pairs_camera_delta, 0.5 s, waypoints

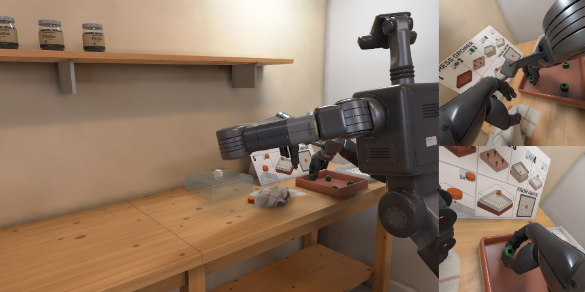R 410 130 1490, -17 94 29, 6 -29 96, 15, tips 15 26 125, 23 58 126, 6 55 126, -10 43 56, -22 42 51. L 306 71 1379, 19 95 25, -16 28 -95, 35, tips 15 -21 125, 24 -72 126, 7 -72 125, -10 -41 66, -22 -39 59. Base. Camera 1156, -2 -98 -18

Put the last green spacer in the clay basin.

R: position x=-2 y=+5 z=-1 rotation rx=-0.5 ry=-0.1 rz=+0.0 grip=-15 thumb thumb_x=+1 thumb_y=+11 thumb_z=-3 index index_x=-1 index_y=-6 index_z=-2 middle middle_x=+0 middle_y=-5 middle_z=-2 ring ring_x=+0 ring_y=+0 ring_z=+0 little little_x=+0 little_y=+0 little_z=+0 | L: position x=+0 y=+0 z=+0 rotation rx=+0.0 ry=+0.0 rz=+0.1 grip=-1 thumb thumb_x=+0 thumb_y=+0 thumb_z=+0 index index_x=+0 index_y=-1 index_z=+0 middle middle_x=+0 middle_y=+0 middle_z=+0 ring ring_x=+0 ring_y=+0 ring_z=+0 little little_x=+0 little_y=+0 little_z=+0 | base forward=+0 left=+0 turn_left=+0.0
